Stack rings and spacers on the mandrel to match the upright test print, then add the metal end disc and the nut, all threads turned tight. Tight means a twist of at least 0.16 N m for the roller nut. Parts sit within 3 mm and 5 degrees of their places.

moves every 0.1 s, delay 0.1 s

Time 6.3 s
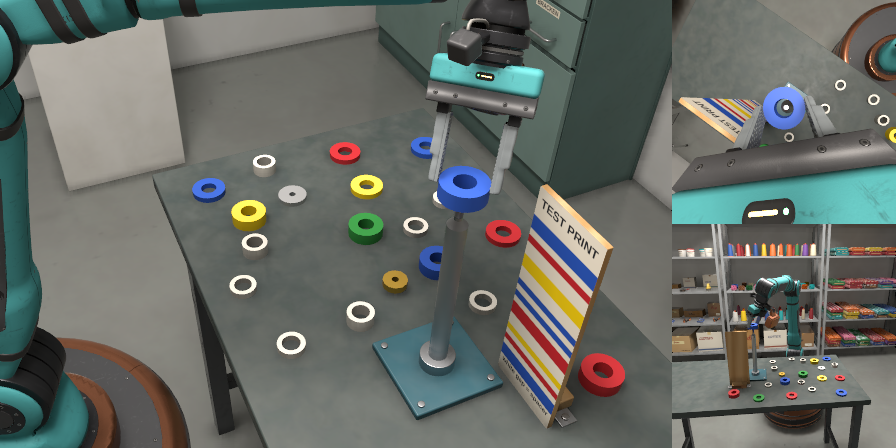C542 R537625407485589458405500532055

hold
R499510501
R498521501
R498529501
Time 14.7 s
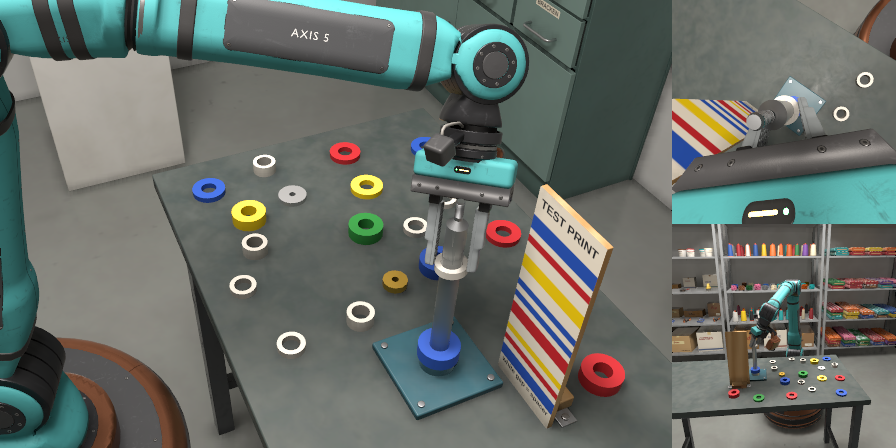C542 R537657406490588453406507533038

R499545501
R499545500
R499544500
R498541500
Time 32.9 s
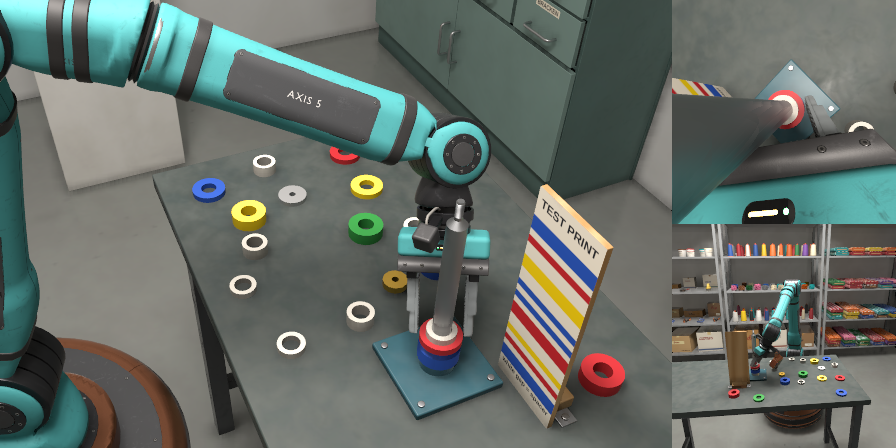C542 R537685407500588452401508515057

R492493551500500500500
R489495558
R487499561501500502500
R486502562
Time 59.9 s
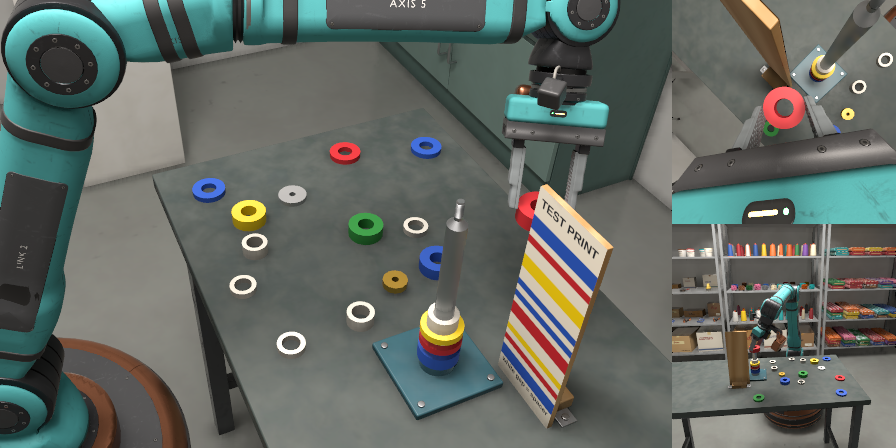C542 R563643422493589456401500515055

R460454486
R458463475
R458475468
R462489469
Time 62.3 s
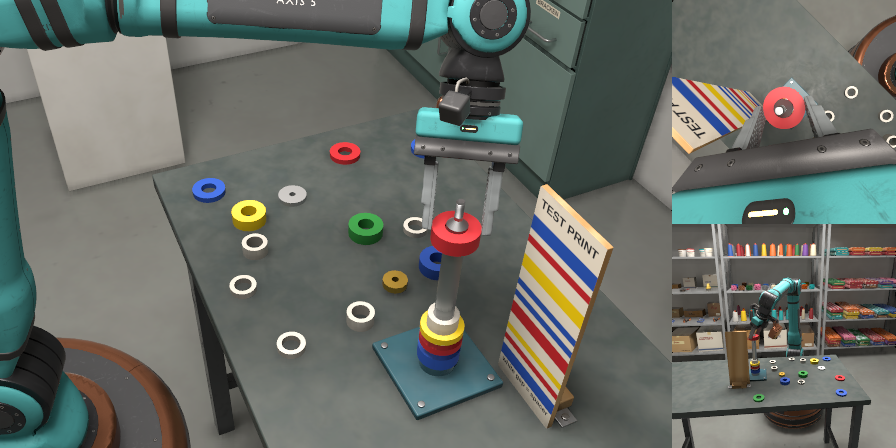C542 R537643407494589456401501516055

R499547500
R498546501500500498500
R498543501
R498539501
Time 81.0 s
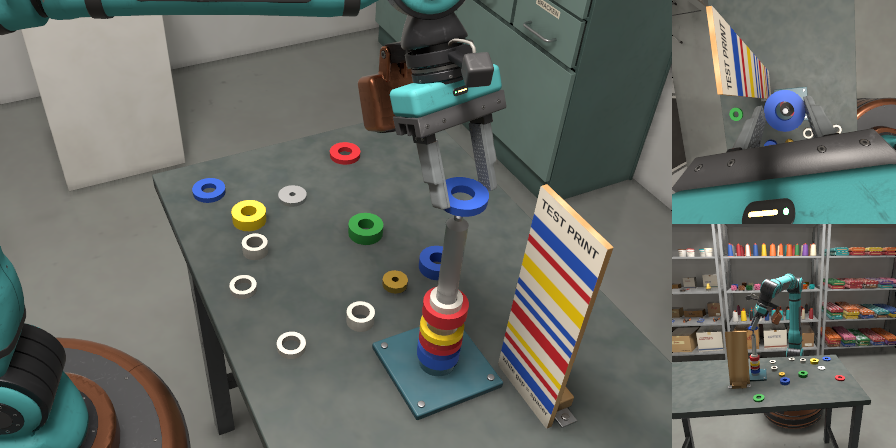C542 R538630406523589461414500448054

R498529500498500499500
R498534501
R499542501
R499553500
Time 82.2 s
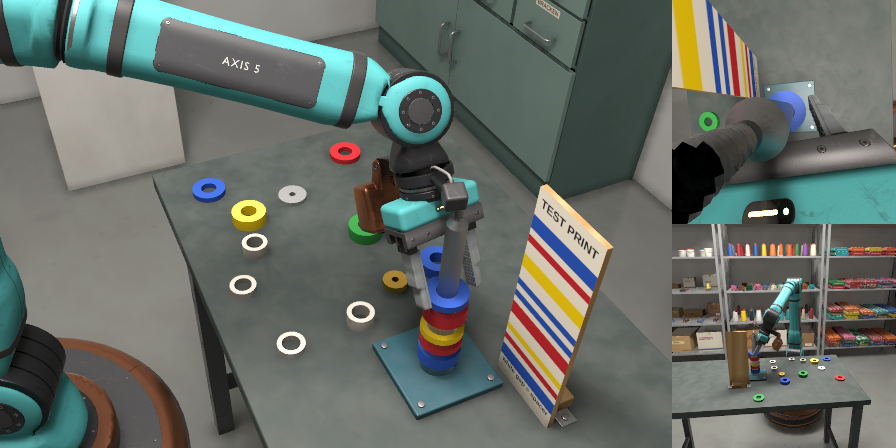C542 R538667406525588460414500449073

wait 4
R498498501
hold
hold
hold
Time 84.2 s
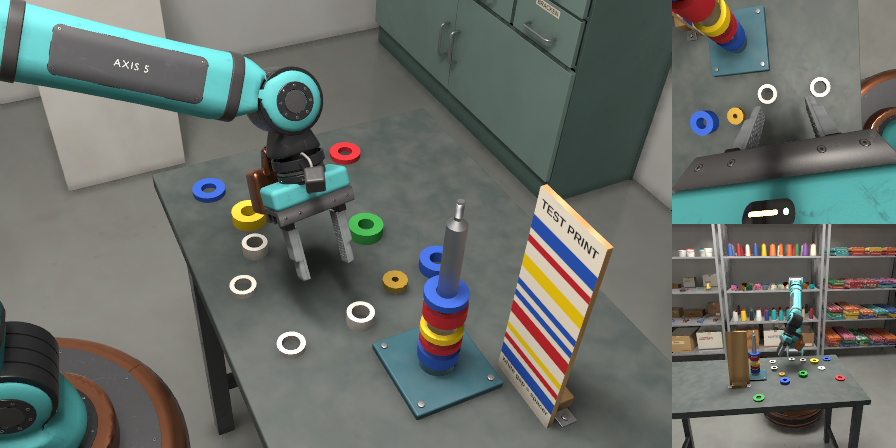C542 R498681431524588460414500448057

R445525522502500501500
R446524521
R452522519
R461518516
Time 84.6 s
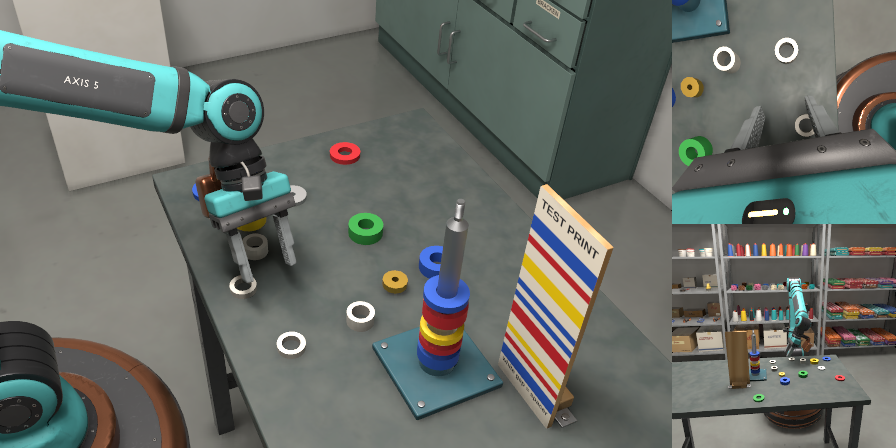C542 R478690439524589461414500448057

R476511510
R489504504
R497500501
hold
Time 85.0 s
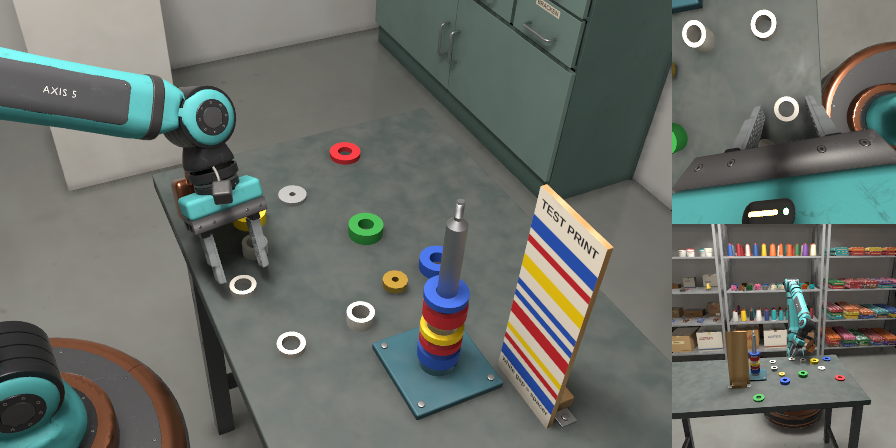C542 R470695443523589462414500448057

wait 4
R500499499
hold
hold
hold
R498509500
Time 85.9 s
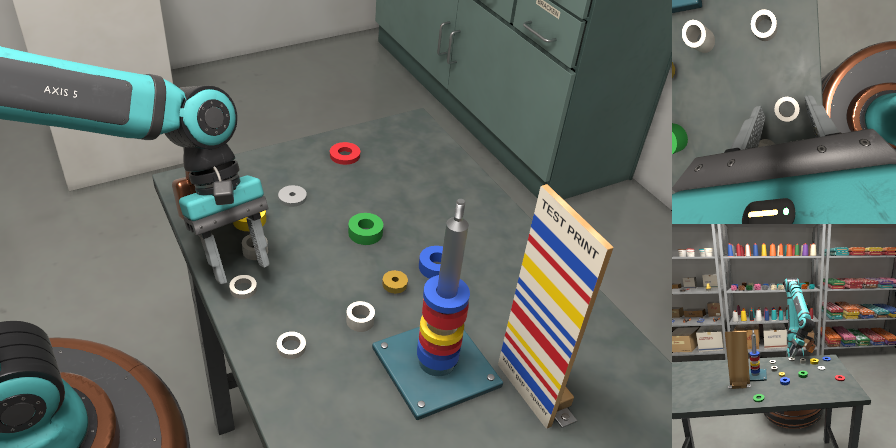C542 R470695442523589462414500449057

R498519500
R499521500
R500515500
R499508499
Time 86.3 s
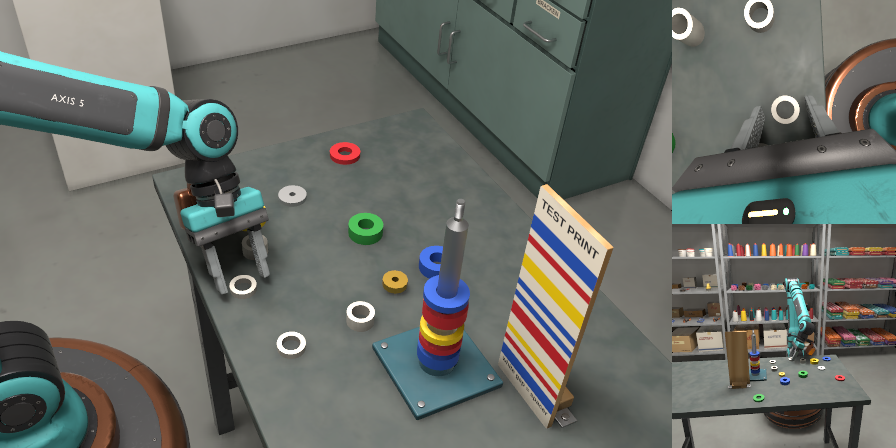C542 R470701443523589462414500449057

hold
hold
R499499500500499500472
hold
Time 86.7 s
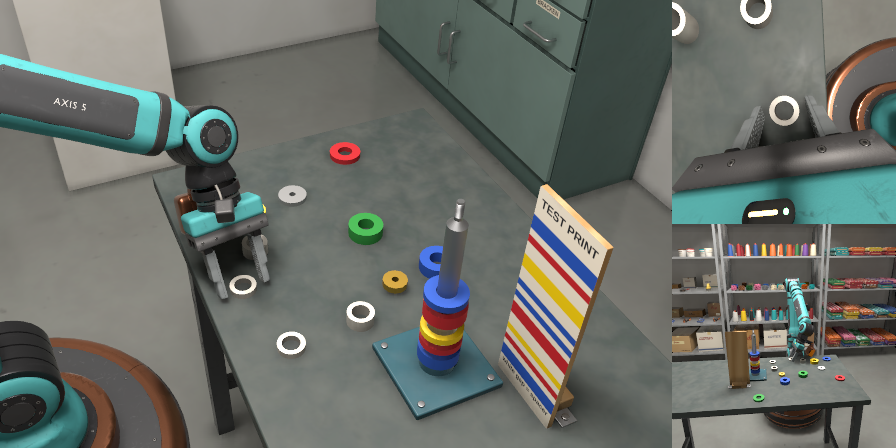C542 R470702442523589462414500448056

hold
hold
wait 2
R500485500
R502470499
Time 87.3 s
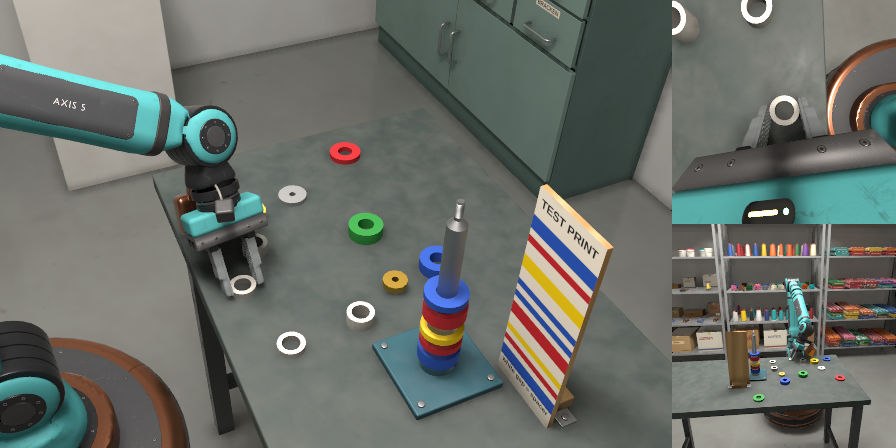C542 R470702442523589462415500448039

R509457494
R518452489
R527452484
R533454482
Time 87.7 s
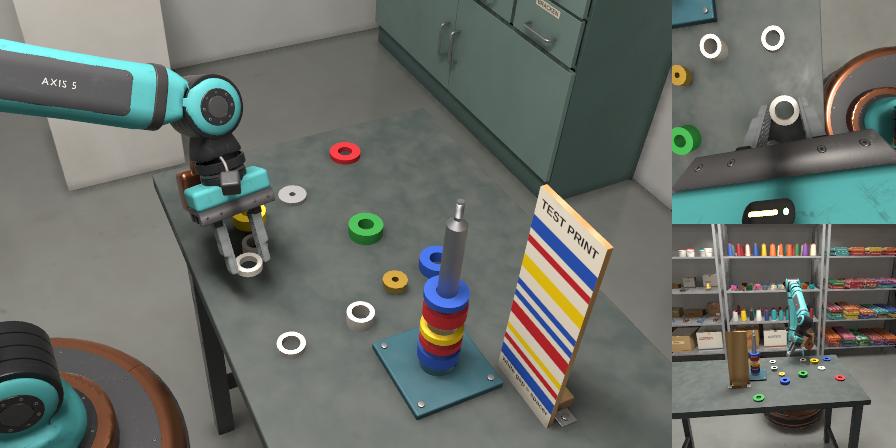C542 R474687440523590462415500448039

R535455480
R536455480
R536456479
R536456480
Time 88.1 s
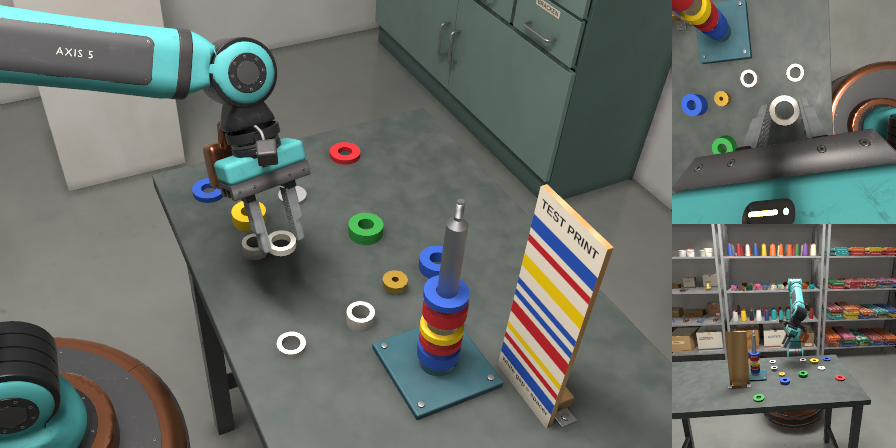C542 R487670433523590462415500448039

R536456480
R536456480
R536456480
R536456480
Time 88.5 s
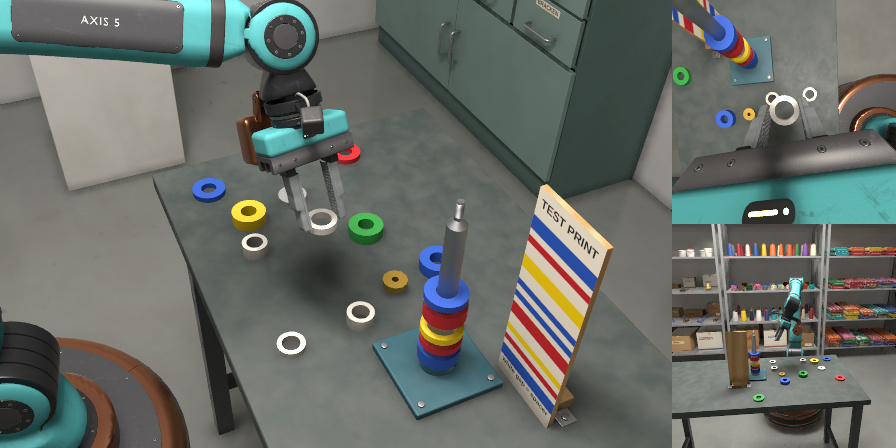C542 R501654426523590462415500448039

R537456479
R537458479
R538459479
R540462478
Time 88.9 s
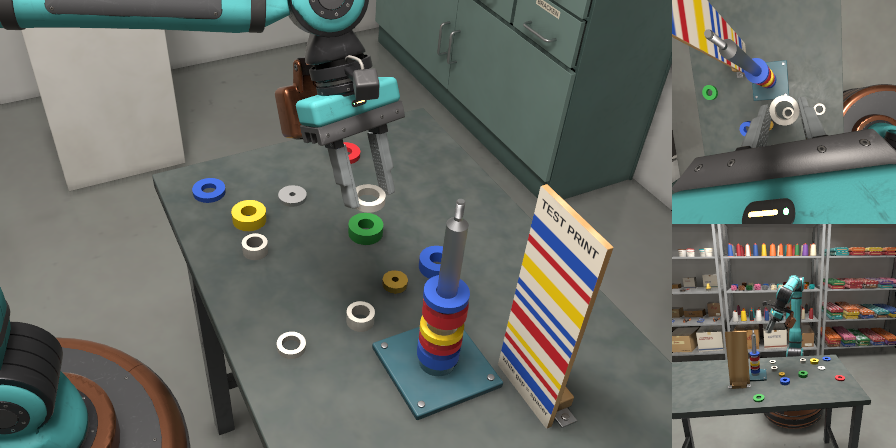C542 R515638418523590462415500448039

R543468477
R544475477
R539487479
R531496483
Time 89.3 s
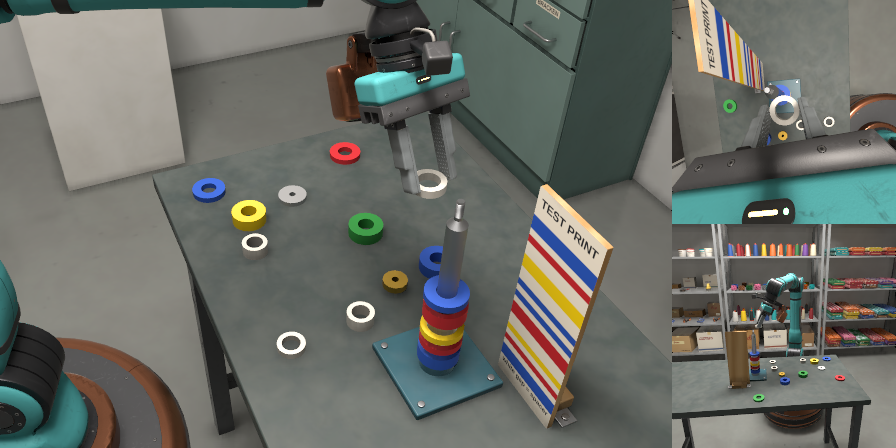C542 R531627410523590462415500448039

R518501490
hold
hold
hold
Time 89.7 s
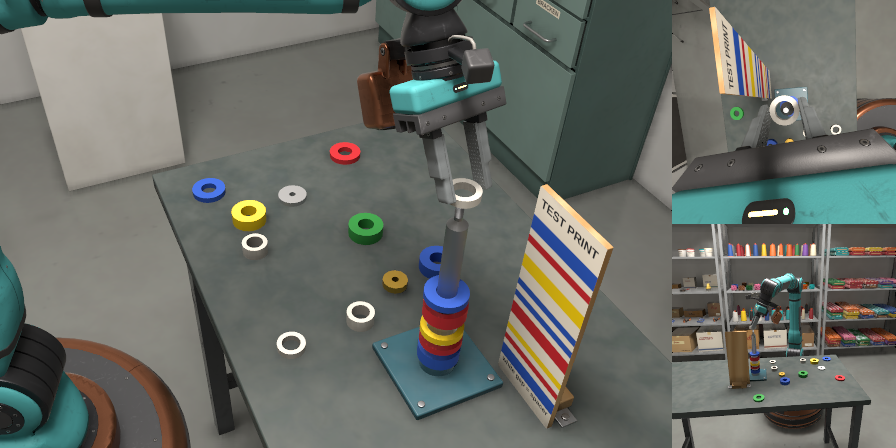C542 R538627406523589462415500448039

hold
hold
R498499501
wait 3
R499509500
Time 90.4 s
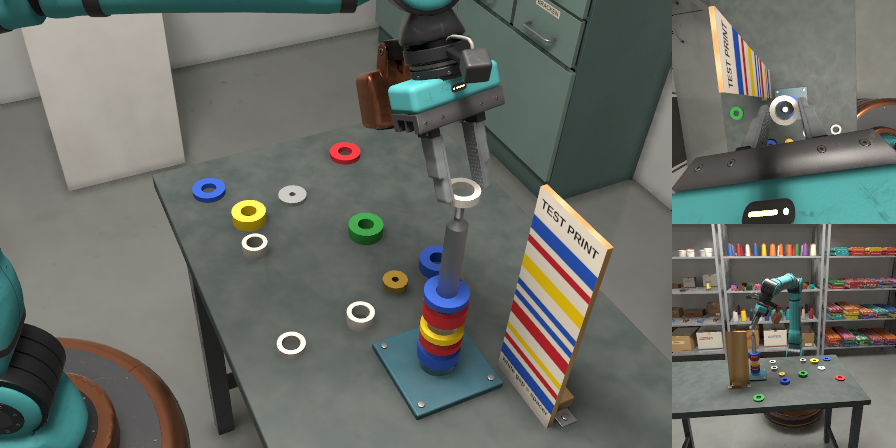C542 R538628407523589462415500448039

R499519500
R499526500499500499500
R498526501
R498529501498500499500
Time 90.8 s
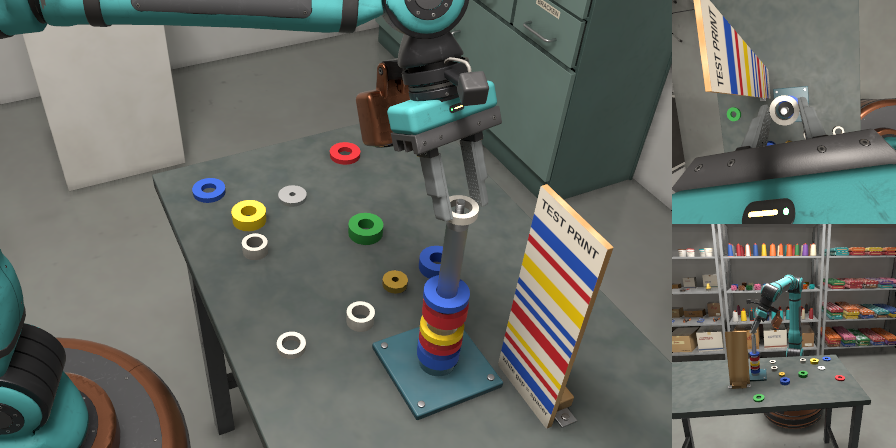C542 R538635406524589461415500448039

R498534500
R499543500
R499548500
R498546501
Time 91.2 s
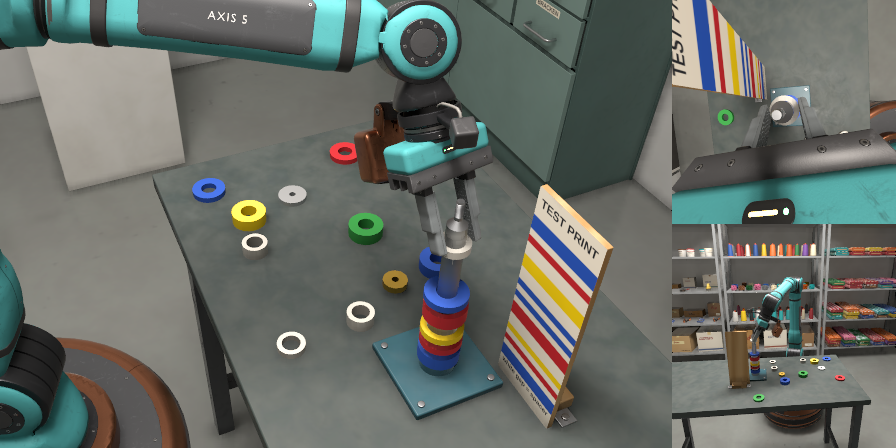C542 R538649406524588460415499448039

R498538501
R498527501
R499518500500500500518
R499509500
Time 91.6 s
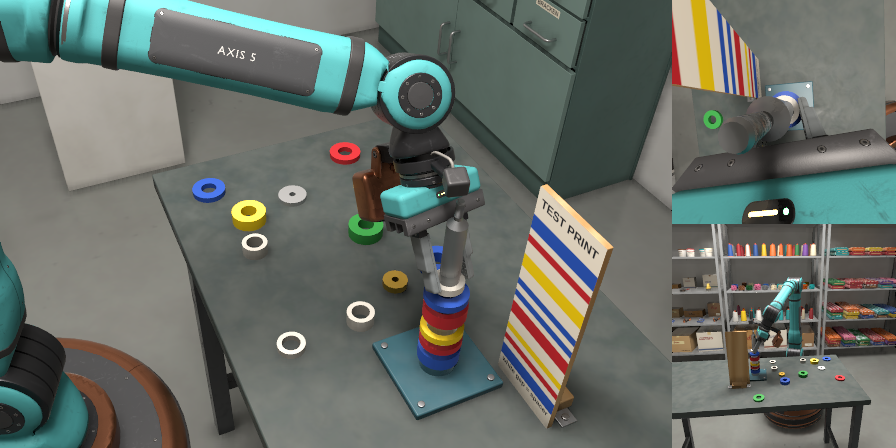C542 R538663406524588460415500448039

hold
hold
hold
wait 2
R490497514500500499516
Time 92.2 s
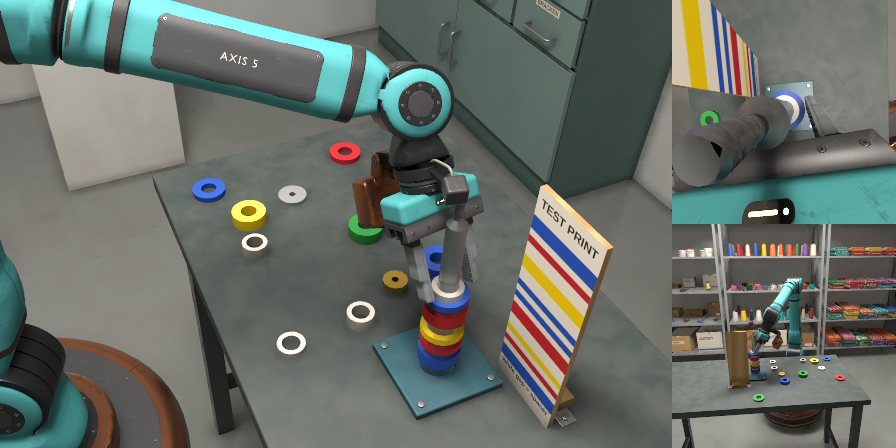C542 R538665406524588460415499448057

R481495529
R470495542
R465499546501500500500
R461506547
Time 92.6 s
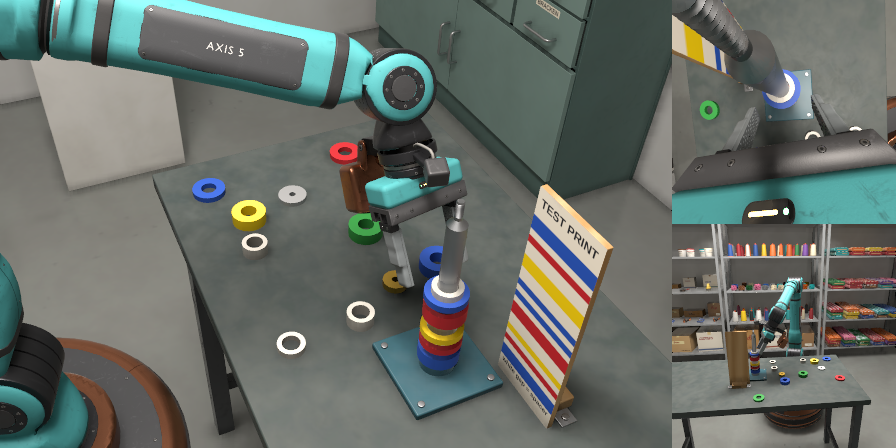C542 R532664415525588459415500448073

R458512545
R456515544501500501500
R456516543
R456516543
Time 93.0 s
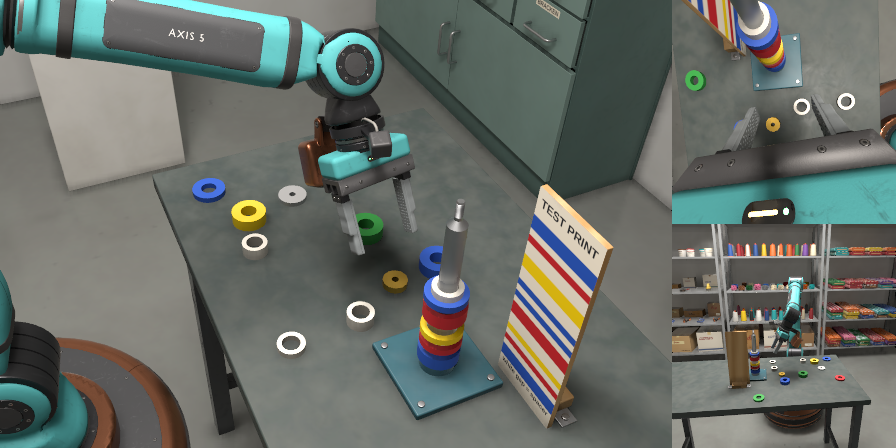C542 R518668432525588460415500448073

R456516543
R456516543
R456516542
R456517542
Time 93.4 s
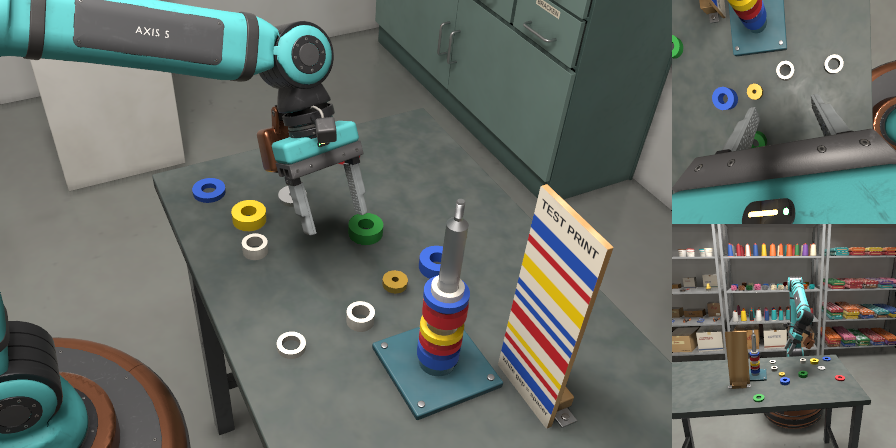C542 R502674448524588460415500448073

R456517543
R456517543502500501500
R457517543
R456517542
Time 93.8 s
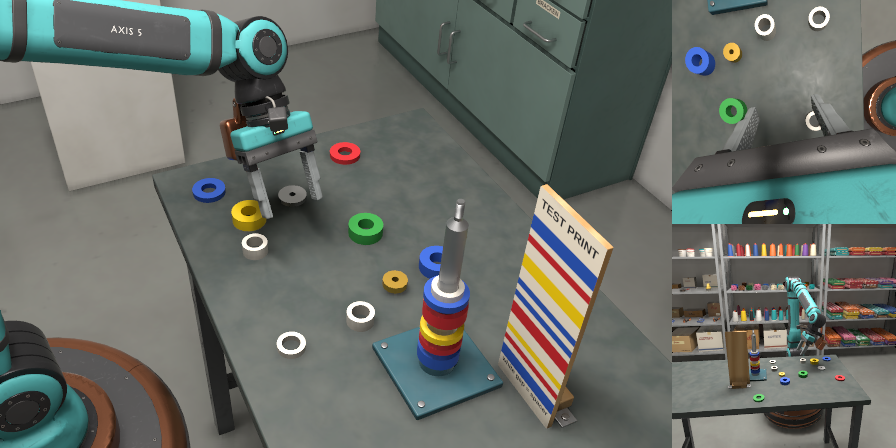C542 R486680464525588460415500448073

R456517543
R456517543
R456517543
R456516543
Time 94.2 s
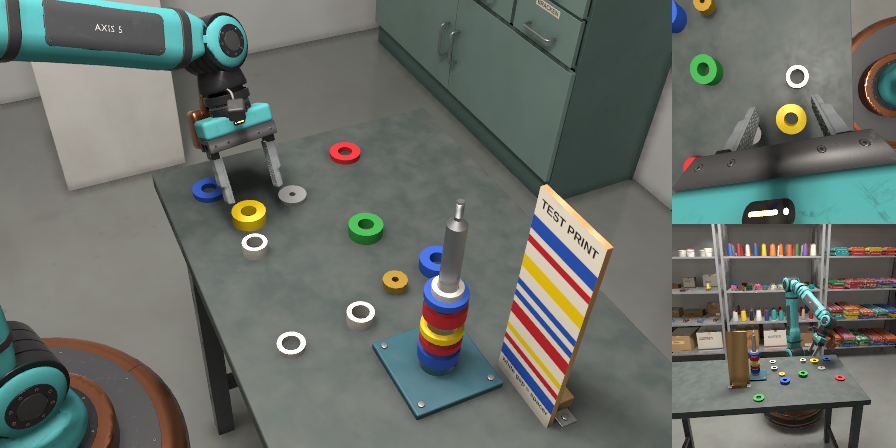C542 R470687480524589461415501448073

R457516542
R462515537
R469512530
R481507518
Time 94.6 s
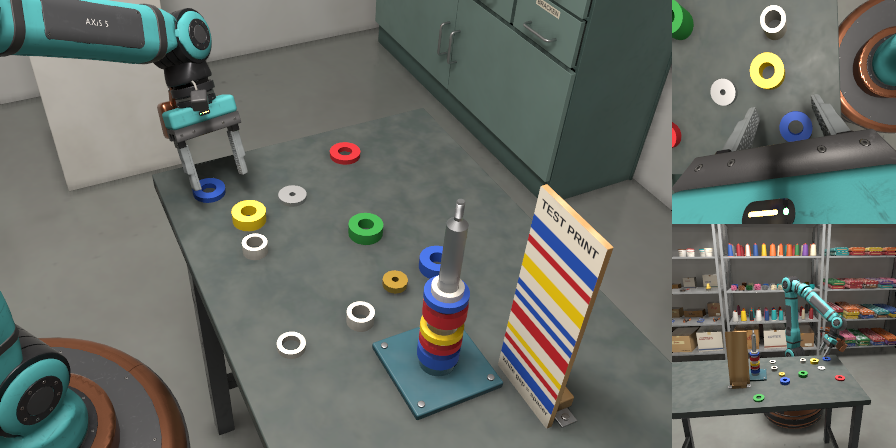C542 R455693495524589461415501448073

R491503508
hold
R500499500501500501500
hold
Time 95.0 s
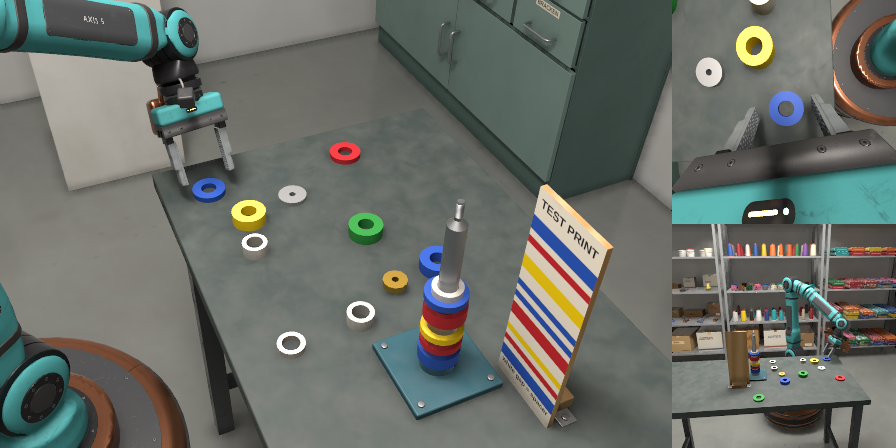C542 R450695500524589461415500448073

hold
R499499499
hold
R499499498
R500499498
hold
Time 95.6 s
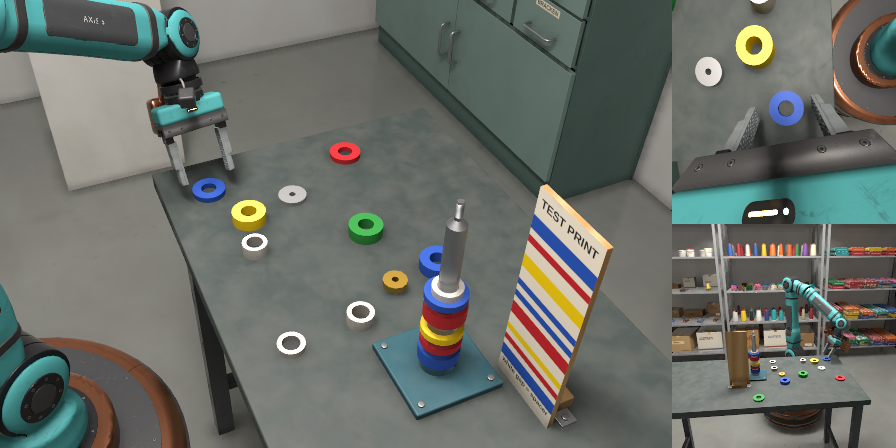C542 R450695500523589462415500448073

hold
hold
R499509499
R499518500
R499521500
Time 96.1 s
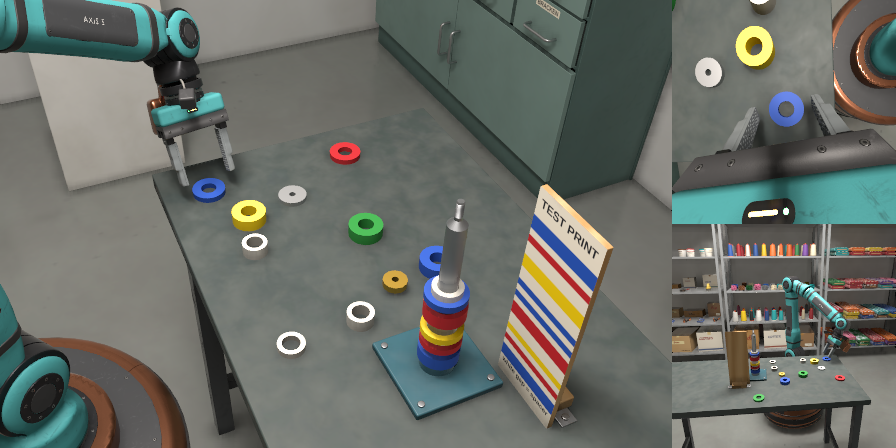C542 R450695500523590462415500448073

R500515500
R500508499
R500503499
hold
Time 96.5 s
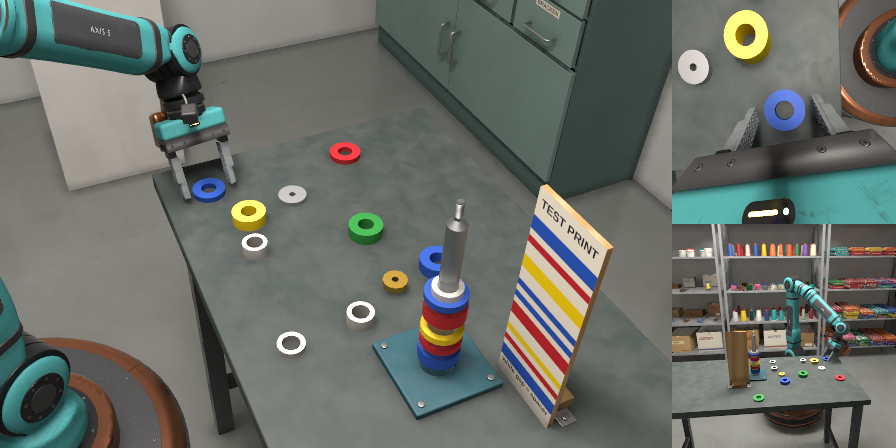C542 R450702500523589462415500448073

R499499499500500500472
hold
hold
hold
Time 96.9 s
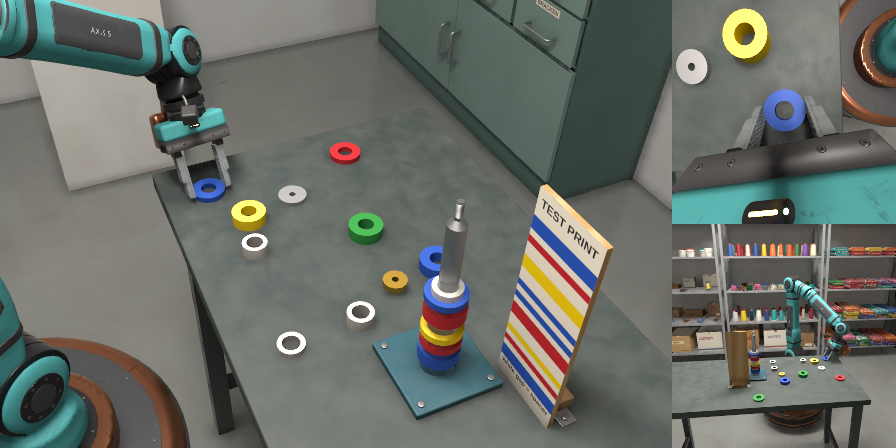C542 R450702500523589462415500448054

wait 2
R500486499
R502474498
R509467489
R518468479
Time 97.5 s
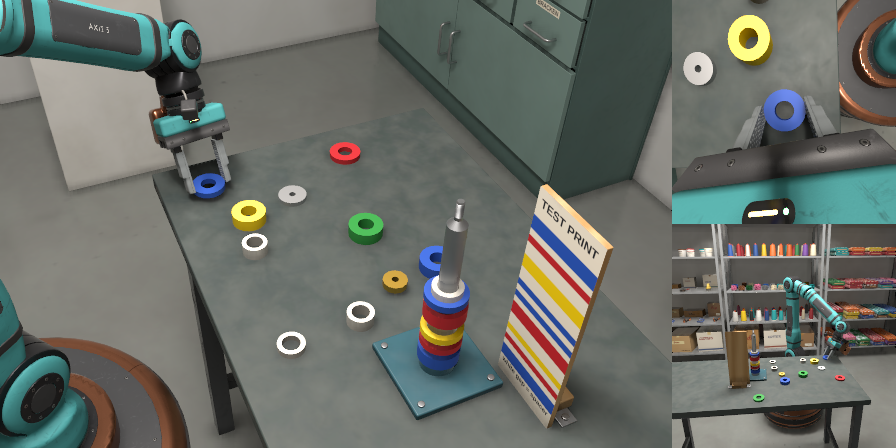C542 R450698500523589462415500448054

R528468469
R534467463
R537466459
R537465458
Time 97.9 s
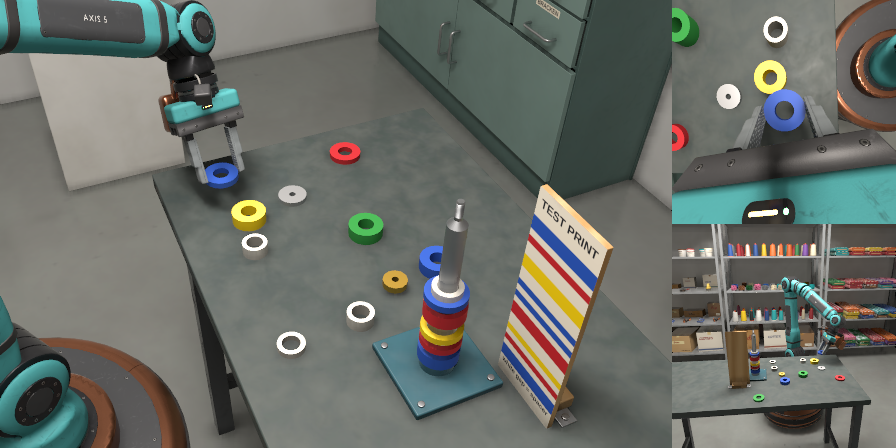C542 R459686490523590462415500448054

R537465459
R537464459
R538465459
R537464459
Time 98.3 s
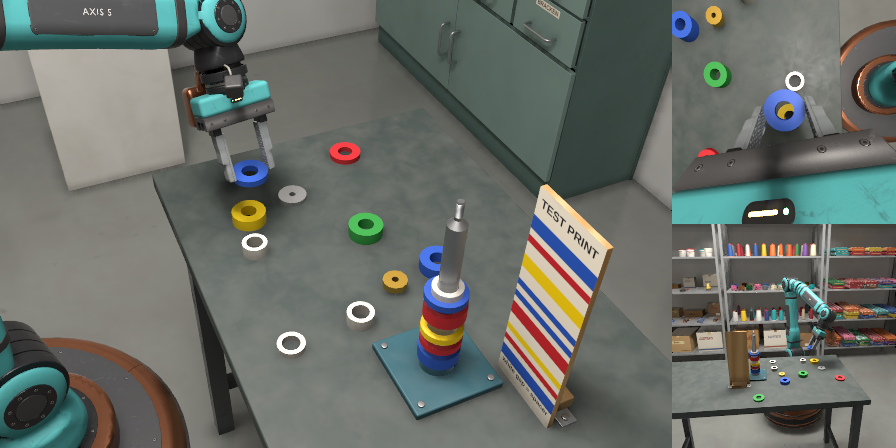C542 R473674475523590462415500448054

R537464460
R537464460
R537464460
R537464459
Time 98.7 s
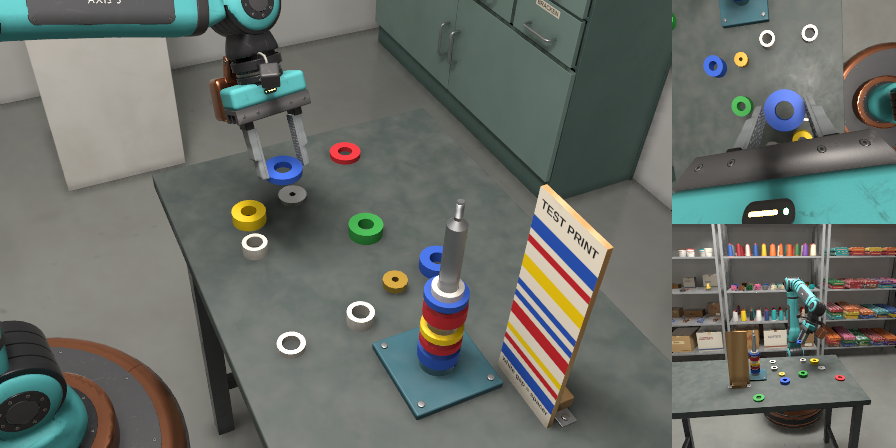C542 R487661460523590462415500448054

R537464459
R538465460
R538465460
R538465459
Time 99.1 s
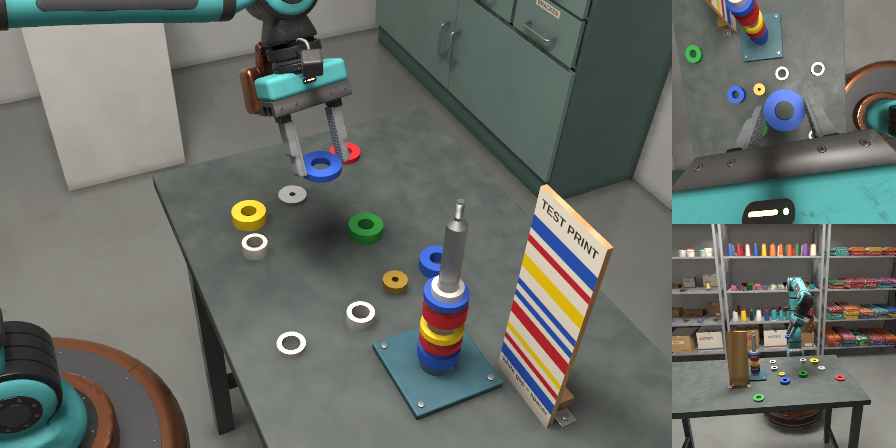C542 R501648445523590462415500448054

R538466459
R539467459
R539469458
R540471457
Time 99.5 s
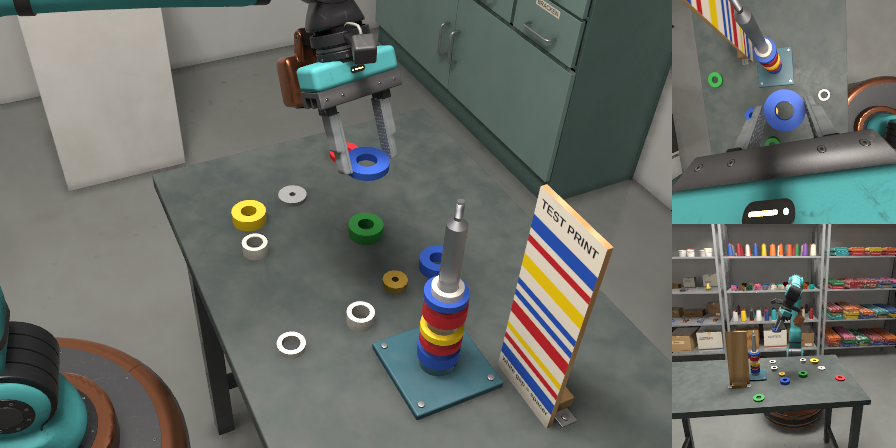C542 R515636430523590462415500448054

R540477456
R540483457
R535493462
R528500470
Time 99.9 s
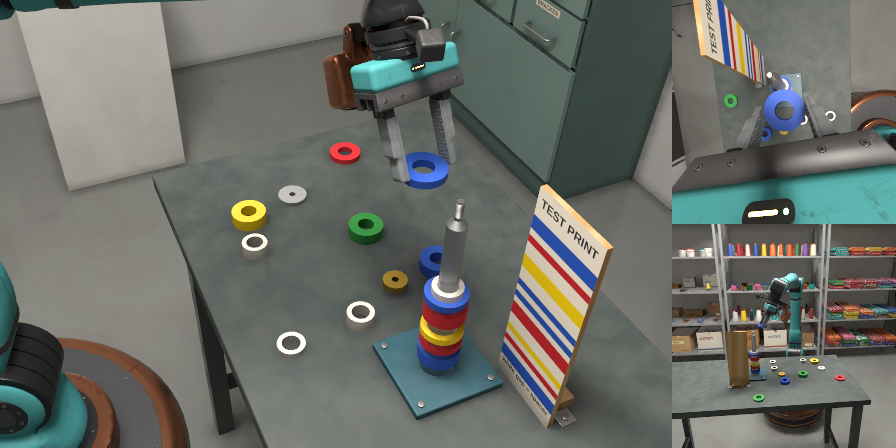C542 R530627414523590462415500448054

R516502483
R506501493
hold
hold
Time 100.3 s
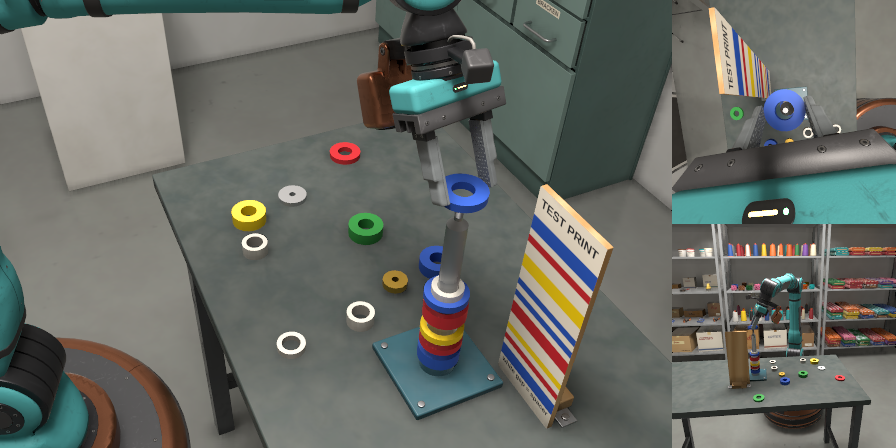C542 R538627406523589462415500448054

hold
hold
R499498502
R498498502
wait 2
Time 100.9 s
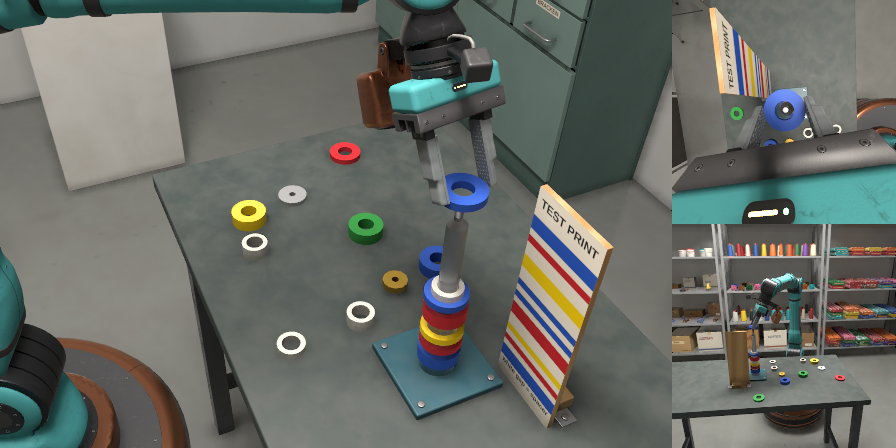C542 R538627406523589462415500448054

hold
R499509500
R499519500
R499526500499500499500
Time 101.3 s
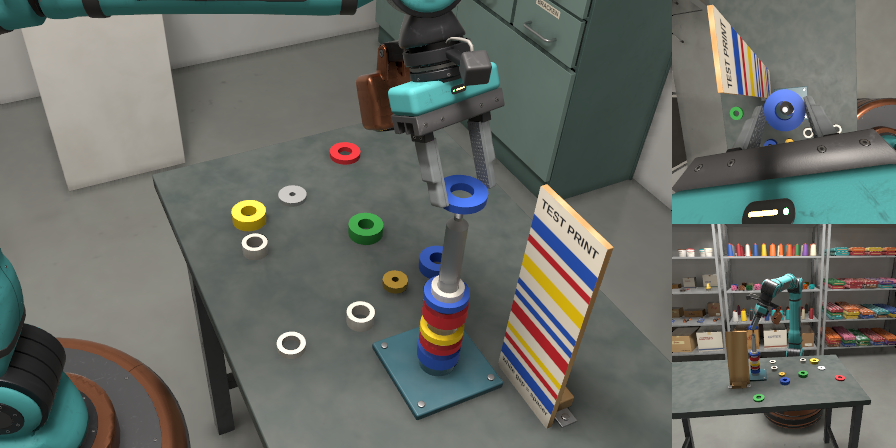C542 R538629406523589462415500448054

R499526500
R498527501499500499500
R498531501499500499500
R499538501
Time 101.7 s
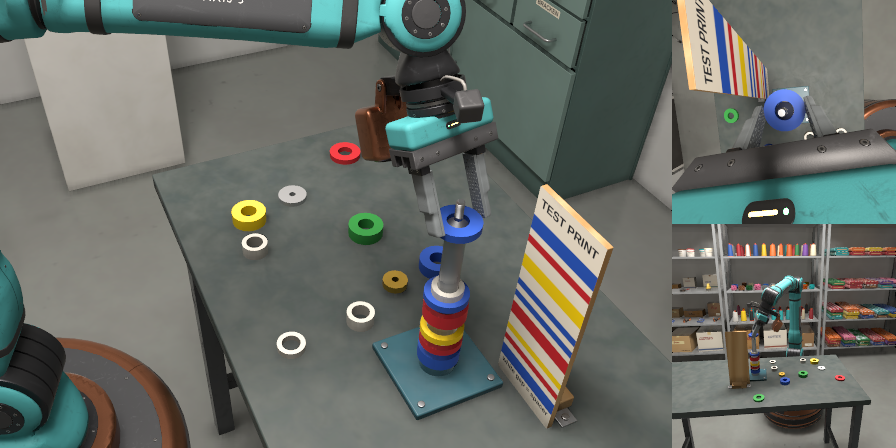C542 R538640406524589460415500448054

R499544500
R498543500
R498536500
R498526501
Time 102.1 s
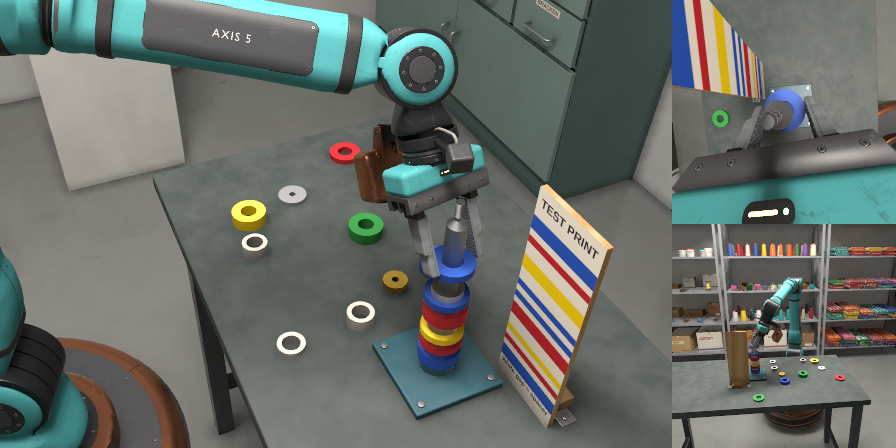C542 R538656406524588460415500448054

R499517501500500500519
R499508501
hold
hold
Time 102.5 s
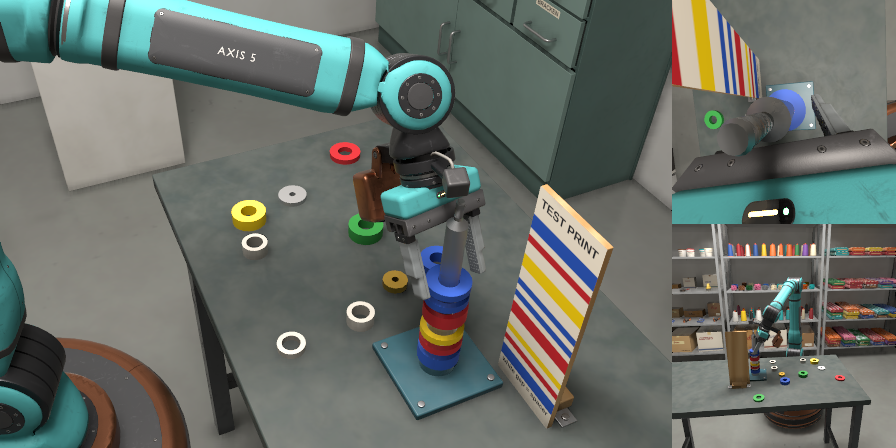C542 R538662407525588460415500448073

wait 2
R492497512
R484495523
R479496530
R478501529500500500484
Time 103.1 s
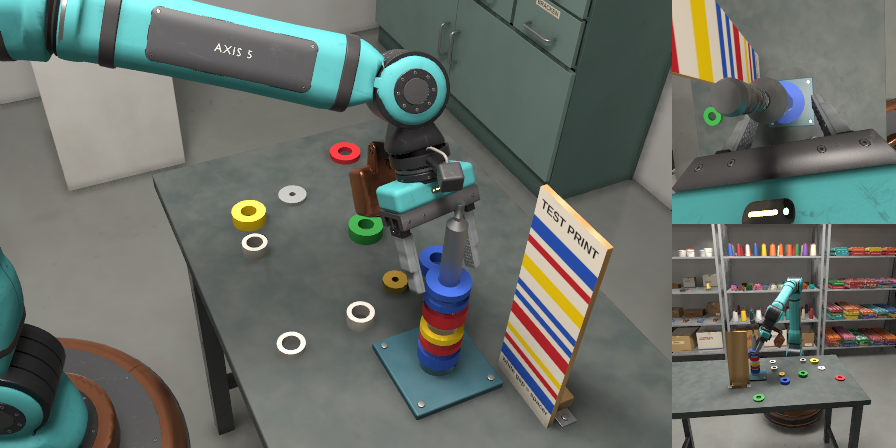C542 R536662410524588460415500448073

R477515525501500501500
R474529521
R472539517
R472544515501500500500
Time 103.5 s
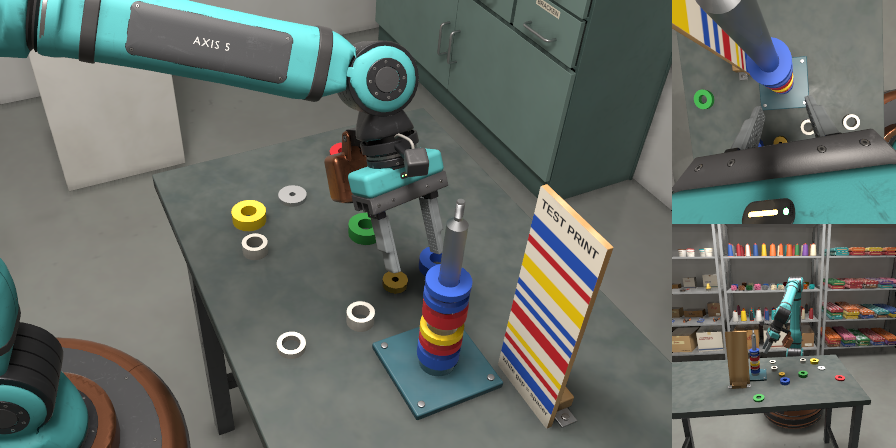C542 R528667420524589460415500448057

R472546514
R473545513502500501500
R476539511
R481531509
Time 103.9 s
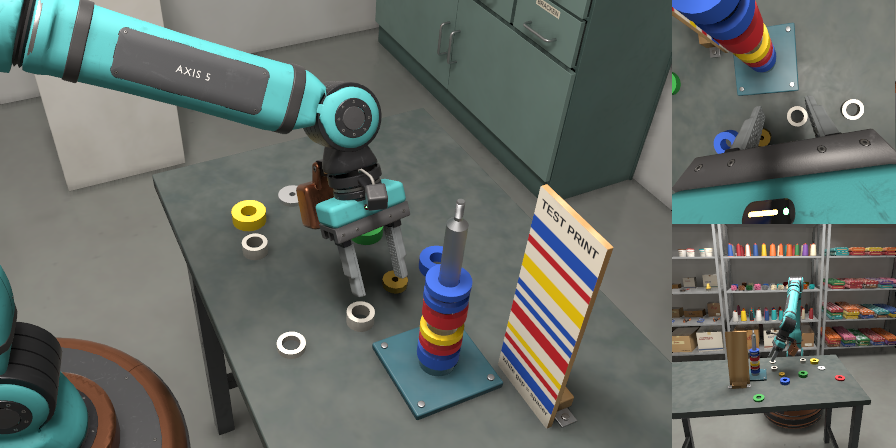C542 R518684425524589461415500448057

R489518506
hold
hold
hold
